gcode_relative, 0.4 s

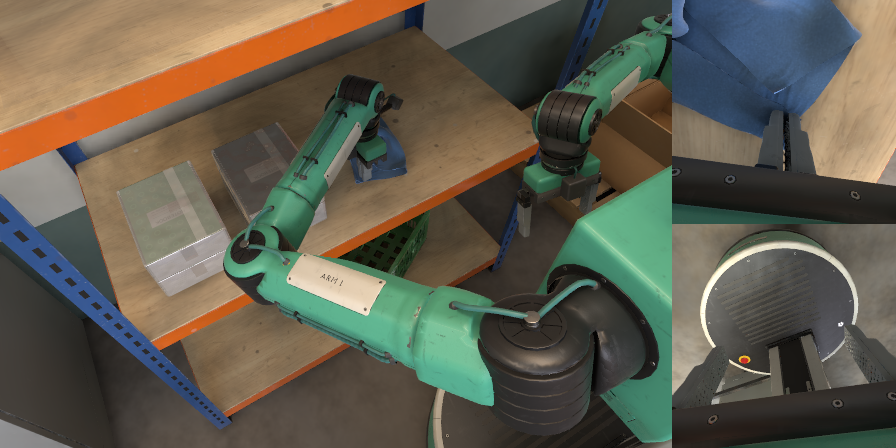R 283 -69 688, -25 -1 -97, -20 -98 7, 110. L 618 128 613, -3 -1 -100, -100 0 3, 3. Camera 5 480 1412, 54 -23 -81, -49 -87 -7

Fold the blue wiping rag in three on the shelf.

T2 G91 G1 X2.2 Y-0.2 Z1.9 A0.1 B-0.4 C0.0 S0.0
